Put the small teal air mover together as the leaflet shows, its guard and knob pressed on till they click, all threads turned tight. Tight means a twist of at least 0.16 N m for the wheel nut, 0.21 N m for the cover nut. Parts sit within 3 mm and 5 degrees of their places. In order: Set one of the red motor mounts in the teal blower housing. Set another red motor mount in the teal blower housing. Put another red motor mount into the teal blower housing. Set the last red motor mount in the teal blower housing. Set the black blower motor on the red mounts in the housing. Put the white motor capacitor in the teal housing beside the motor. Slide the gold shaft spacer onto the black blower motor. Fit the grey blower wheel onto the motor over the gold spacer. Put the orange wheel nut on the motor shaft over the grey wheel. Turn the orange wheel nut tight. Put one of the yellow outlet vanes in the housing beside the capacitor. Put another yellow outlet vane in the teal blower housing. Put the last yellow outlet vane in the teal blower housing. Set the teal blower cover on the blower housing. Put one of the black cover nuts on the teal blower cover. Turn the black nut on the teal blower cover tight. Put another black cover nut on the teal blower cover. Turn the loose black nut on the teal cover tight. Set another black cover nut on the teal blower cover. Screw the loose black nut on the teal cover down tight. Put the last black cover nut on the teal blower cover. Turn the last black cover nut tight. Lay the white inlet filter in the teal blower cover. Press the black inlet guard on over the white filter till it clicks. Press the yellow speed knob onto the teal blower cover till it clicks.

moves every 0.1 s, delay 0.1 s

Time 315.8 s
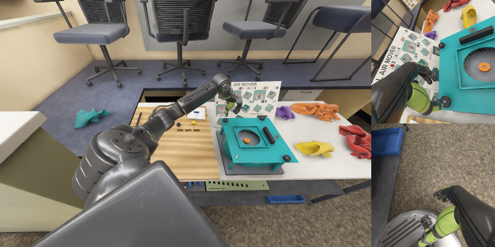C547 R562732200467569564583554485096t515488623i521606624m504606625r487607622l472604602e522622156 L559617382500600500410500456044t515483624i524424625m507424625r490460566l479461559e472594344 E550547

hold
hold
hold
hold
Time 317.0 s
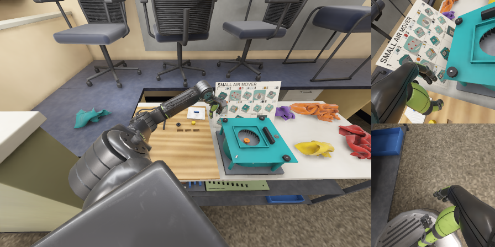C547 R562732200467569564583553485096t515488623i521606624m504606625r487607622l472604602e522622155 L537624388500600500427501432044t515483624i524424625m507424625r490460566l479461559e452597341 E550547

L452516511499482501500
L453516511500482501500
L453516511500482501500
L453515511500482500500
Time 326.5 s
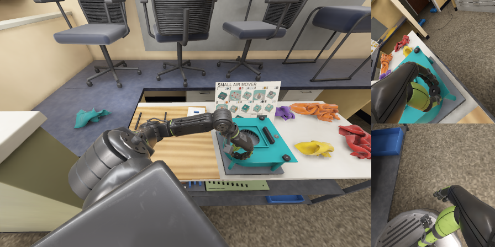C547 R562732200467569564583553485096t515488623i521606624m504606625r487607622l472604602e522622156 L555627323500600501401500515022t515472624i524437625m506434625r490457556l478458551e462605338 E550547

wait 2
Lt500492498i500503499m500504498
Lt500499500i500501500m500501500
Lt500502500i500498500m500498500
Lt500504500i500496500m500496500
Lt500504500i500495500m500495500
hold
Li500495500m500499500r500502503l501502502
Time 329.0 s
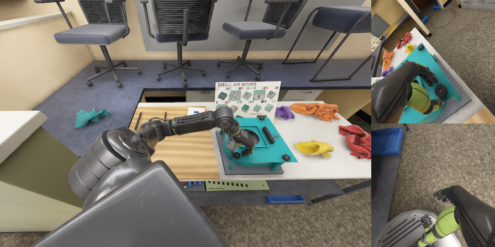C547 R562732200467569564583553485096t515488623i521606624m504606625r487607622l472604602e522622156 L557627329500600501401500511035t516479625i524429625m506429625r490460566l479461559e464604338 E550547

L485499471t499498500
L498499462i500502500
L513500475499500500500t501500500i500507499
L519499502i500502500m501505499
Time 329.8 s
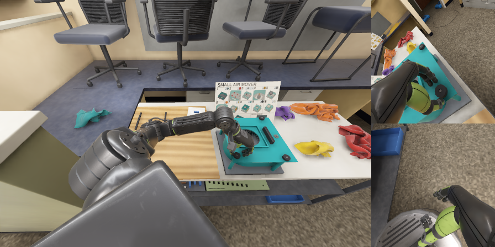C547 R562732200467569564583553485096t515488623i521606624m504606625r487607622l472604602e522622156 L557628329500600500400500509035t517479624i524430626m506429625r490460566l479461559e464604338 E550547

L486499471t499499500
L498499462
L513500476500500501500i500506499
L519500502i500501500m501505499
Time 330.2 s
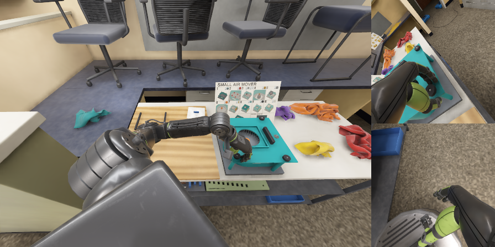C547 R562732200467569564583553485096t515488623i521606624m504606625r487607622l472604602e522622156 L554628319500600501400500508034t515477624i524429626m506427626r490460566l479461559e460605336 E550547

L514500527500499500500m500501500
L501500534
L486499526
L481500500499499500500t496495500
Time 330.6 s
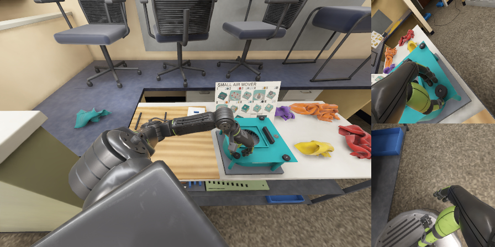C547 R562732200467569564583553485096t515488623i521606624m504606625r487607622l472604602e522622156 L557628329500600501400500506035t516479625i524429626m506429626r490460566l479461559e464604338 E550547

L486500470t499499500
L500499462500499500500
L514500476t501500500i500506499
L519499503m501505499
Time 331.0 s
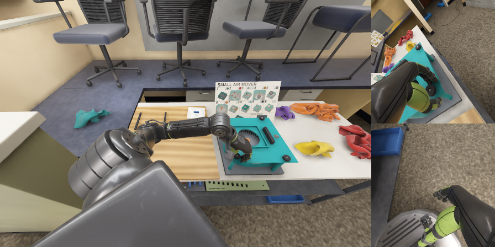C547 R562732200467569564583553485096t515488623i521606624m504606625r487607622l472604602e522622156 L554628319500600500400500505034t514477624i524429626m506427626r490460566l479461559e460606336 E550547

L513499528500499500500m500501499
L500500534
L485500525t494495499i500499500e481495503
L481500499500499500500t496495499
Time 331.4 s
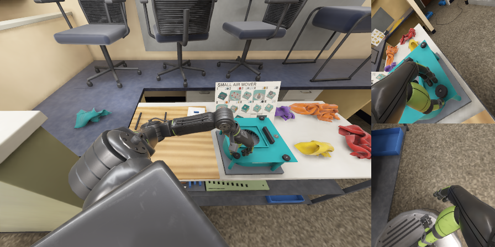C547 R562732200467569564583553485096t515488623i521606624m504606625r487607622l472604602e522622156 L557628329500600500400500503035t516479625i524430625m506429625r490460566l479461559e464604338 E550547

L487500470
L501499462t501500500i500501500
L514499477t501500500i500506499
L519499503i500502500m501504499
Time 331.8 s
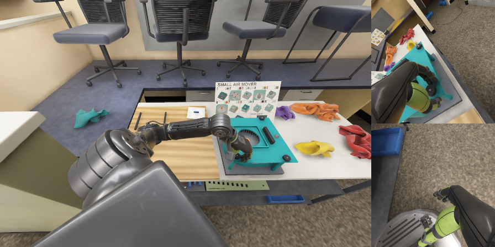C547 R562732200467570564583553485096t515488623i521606624m504606625r487607622l472604602e522622155 L553628321500600501400500502035t514477624i524428626m506425626r490460566l479461559e461607335 E550547

L513500528500499500500
L499500533
L485500525t493496500
L481501499499499500500t495494499
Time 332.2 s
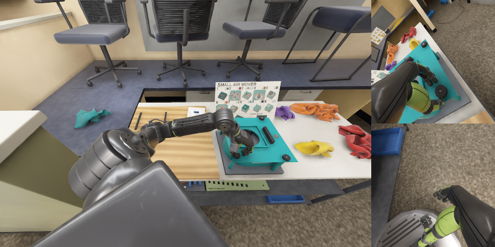C547 R562732200467569564583553485096t515488623i521606624m504606625r487607622l472604602e522622156 L557628329500600501400500501035t517479625i524429626m507429625r490460566l479461559e464605337 E550547

L488500470t499499500
L501499462500499500500
L515499477m500501500
L519499504
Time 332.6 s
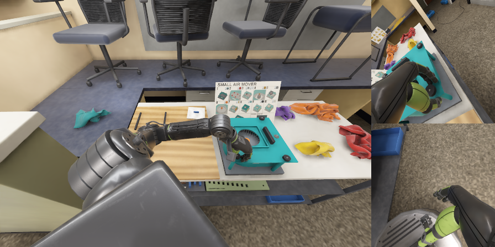C547 R562732200467569564583553485096t515488623i521606624m504606625r487607622l472604602e522622155 L554628319500600500400500500034t514477624i524429626m507427625r490460566l479461559e461607335 E550547

L512500528500499501500
L498500534
L484499525
L481500499500499499500t496494499
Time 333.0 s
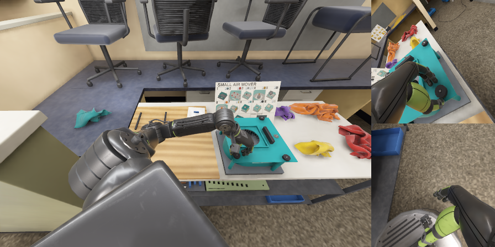C547 R562732200467569564583553485096t515488623i521606624m504606625r487607622l472604602e522622156 L557628329499600500400499499035t516480625i524429626m507429625r490460566l479461559e464606337 E550547

L489500469t499498500
L497499460
L499499473t501500500
L499499490
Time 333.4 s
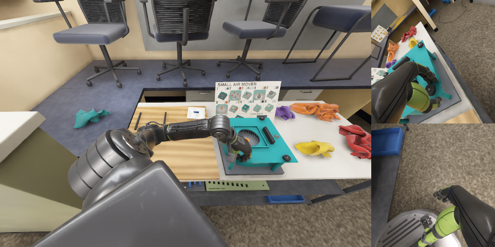C547 R562732200467569564583553485096t515488623i521606624m504606625r487607622l472604602e522622155 L553628319500600500400500498034t514477625i524429626m506426626r490460566l479461559e460607335 E550547

hold
hold
hold
hold
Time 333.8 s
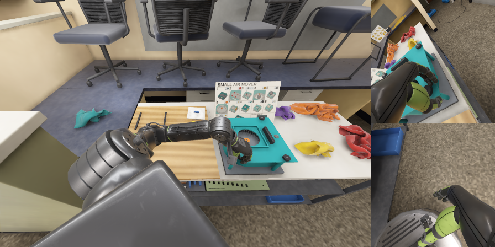C547 R562732200467569564583553485096t515488623i521606624m504606625r487607622l472604602e522622156 L553628318500600500400500498032t515477624i524429626m507429625r490460566l479461559e461608335 E550547

L501501500
hold
hold
hold
L511500503
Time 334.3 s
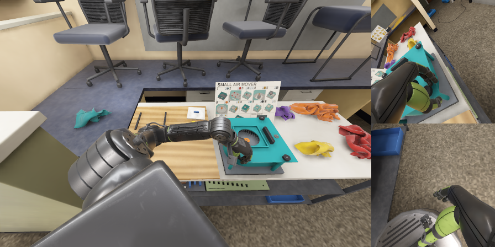C547 R562732200467569564583553485096t515488623i521606624m504606625r487607622l472604602e522622156 L553628318500600500400500498032t515477624i524429626m507429625r490460566l479461559e461608335 E550547

L521500509
L517500523
L504500534
L489499529
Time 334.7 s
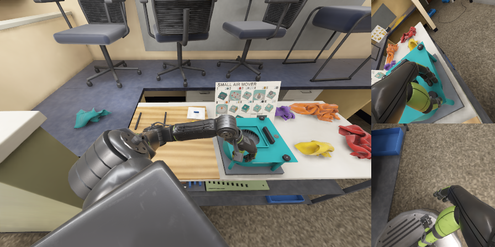C547 R562732200467569564583553485096t515488623i521606624m504606625r487607622l472604602e522622156 L558629322499600499400499498035t519479625i524429626m507429625r490460566l479461559e466607335 E550547

L480499512t492493499
L485500482
L496500462t499499500
L511500468t501500500
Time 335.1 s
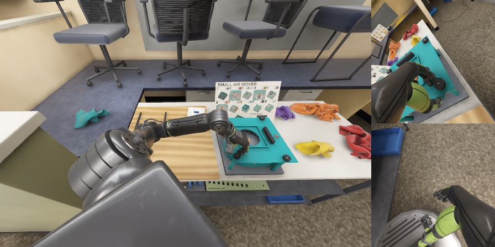C547 R562732200467570564583553485096t515488623i521606624m504606625r487607622l472604602e522622155 L553628326500600500400500497035t514477624i523425626m507429625r490460566l479461559e459605336 E550547

L519500492
L515499520
L503500535
L489500530
